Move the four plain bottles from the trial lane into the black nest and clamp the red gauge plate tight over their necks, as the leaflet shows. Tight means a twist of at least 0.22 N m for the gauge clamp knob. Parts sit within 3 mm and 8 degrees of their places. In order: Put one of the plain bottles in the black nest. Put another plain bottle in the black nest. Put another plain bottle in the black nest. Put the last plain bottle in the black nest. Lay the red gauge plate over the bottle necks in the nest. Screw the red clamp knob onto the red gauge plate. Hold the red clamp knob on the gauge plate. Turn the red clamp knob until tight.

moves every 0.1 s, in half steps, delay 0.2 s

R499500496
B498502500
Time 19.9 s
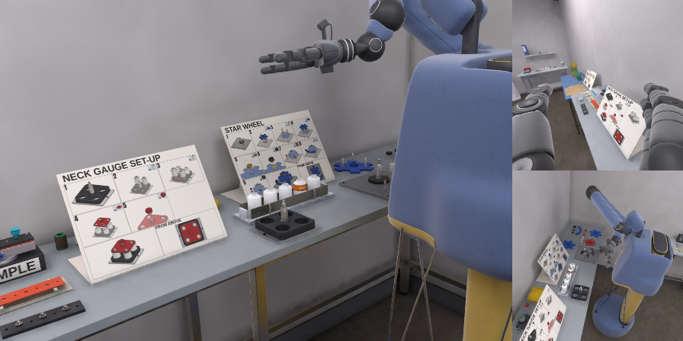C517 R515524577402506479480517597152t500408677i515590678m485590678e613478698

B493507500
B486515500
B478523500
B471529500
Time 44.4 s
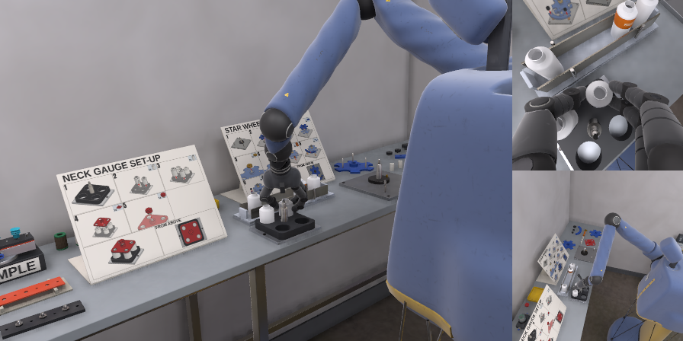C517 R519638620506583555600496495034t500472676i515528678m485530677e579487607

R483434506500492500500t500488500i500511500m500511500
R470442514500482500500t500484500i500515500m500514500
R460464522502474500500m500511500
R453482528502468500500
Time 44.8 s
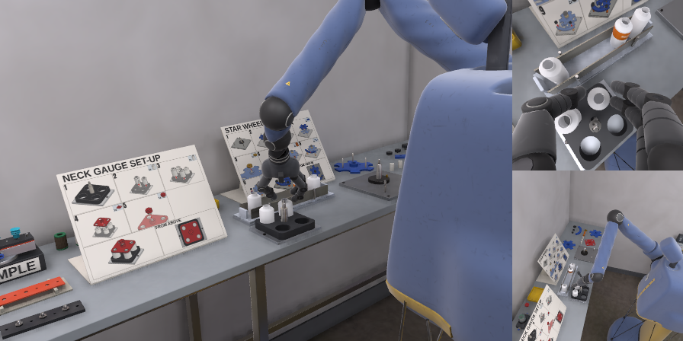C517 R518628621504583556600496498045t500467676i515533678m485535678e583481605

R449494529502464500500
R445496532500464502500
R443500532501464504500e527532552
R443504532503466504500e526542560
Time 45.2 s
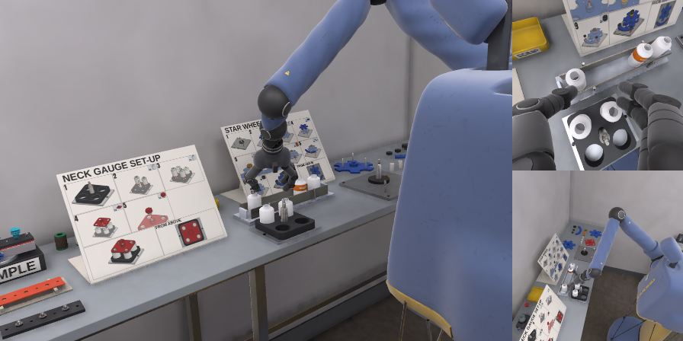C517 R508624627493583556598495520069t500454676i515545678m485545677e587478606

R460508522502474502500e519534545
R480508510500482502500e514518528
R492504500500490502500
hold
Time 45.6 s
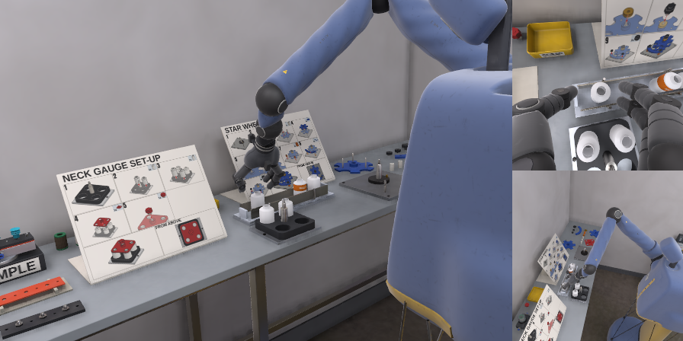C517 R496625633479582553591496542069t500453676i515545678m485545677e592484615

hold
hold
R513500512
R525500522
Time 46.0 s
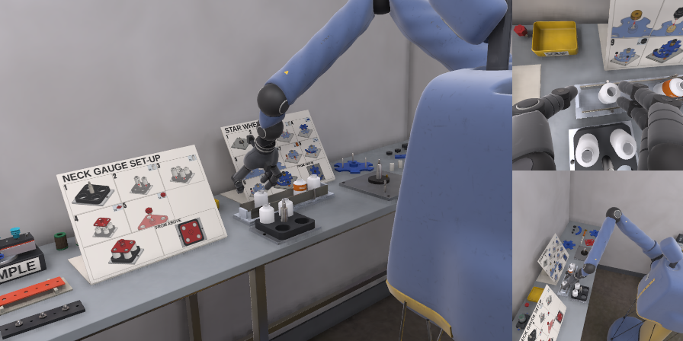C517 R495625633476582552589496546069t500453676i515545678m485545677e593485617

R527500523e531512531
R522498518e529518533
R512498508e517516523
Re504508509
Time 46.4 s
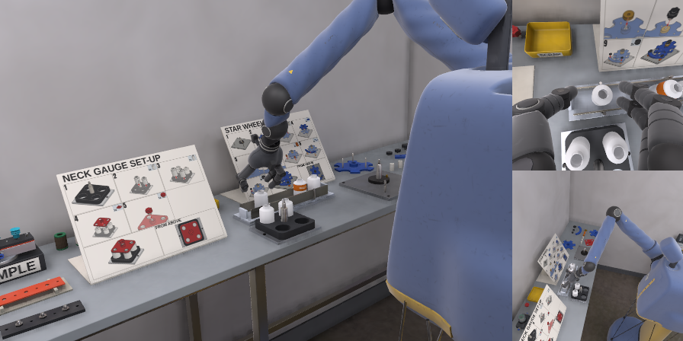C517 R499626637476582552589496546069t500453676i515545678m485545677e597485620

R497498496
hold
R500502498t500504500i500496500m500496500
R500520498t500505500i500495500
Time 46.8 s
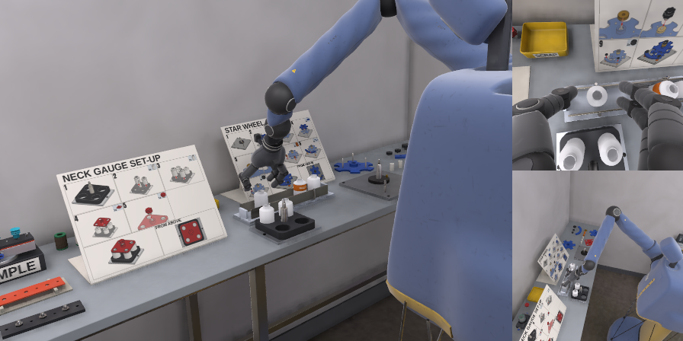C517 R501626639476582552589496546069t500453676i515545678m485545677e599486623

R500540498i500495500m500495500
R499548496t500505500i500495500m500496500
R499540496t500505500i500495500m500496500
R502522498i500495500m500496500
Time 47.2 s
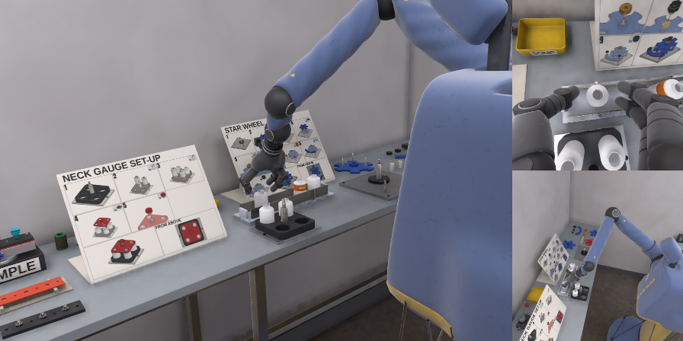C517 R501631639476582552589496546061t500457676i515541678m485542678e597490624

R502506498t500504500i500495500m500496500
Rt500504500i500495500m500496500
Rt500504500i500495500m500496500
Rt500504500i500495500m500496500
